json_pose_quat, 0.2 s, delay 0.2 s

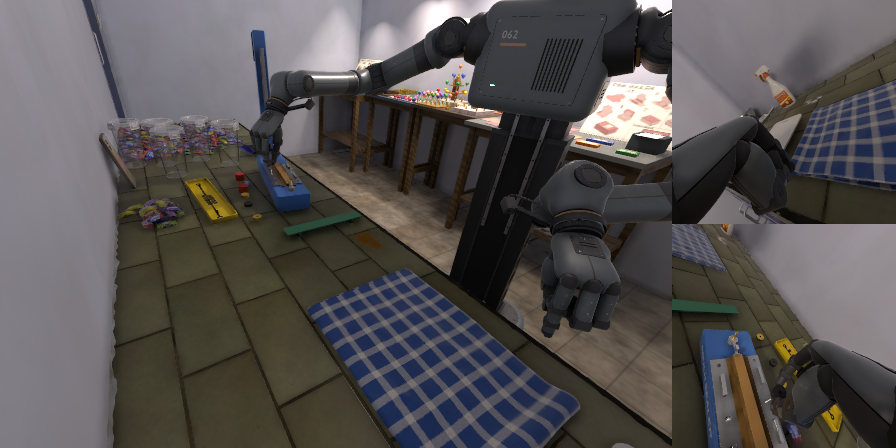R 534 -506 102, 2 -1 -100, 96 27 2, 7, tips 17 30 123, 25 62 124, 6 45 64, -14 42 57. L 599 253 72, 31 15 -94, -85 -40 -34, 0, tips 24 -44 81, 24 -47 124, 6 -44 75, -13 -41 67. Base. Camera 1031 229 395, -64 -59 -50, -69 72 4
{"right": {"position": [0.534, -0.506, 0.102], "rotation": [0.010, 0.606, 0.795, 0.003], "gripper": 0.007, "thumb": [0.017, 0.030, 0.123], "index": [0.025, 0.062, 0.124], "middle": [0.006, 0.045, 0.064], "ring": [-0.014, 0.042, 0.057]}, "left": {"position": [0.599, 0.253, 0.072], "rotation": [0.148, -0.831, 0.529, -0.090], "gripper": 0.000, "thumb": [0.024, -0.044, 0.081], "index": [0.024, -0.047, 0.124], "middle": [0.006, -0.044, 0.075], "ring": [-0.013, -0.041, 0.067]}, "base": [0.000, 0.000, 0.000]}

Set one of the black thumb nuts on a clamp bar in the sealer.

{"right": {"position": [0.532, -0.507, 0.090], "rotation": [0.009, 0.607, 0.795, 0.001], "gripper": 0.000, "thumb": [0.021, 0.042, 0.120], "index": [0.024, 0.050, 0.120], "ring": [-0.013, 0.042, 0.057]}, "left": {"position": [0.599, 0.253, 0.071], "index": [0.023, -0.047, 0.124]}}
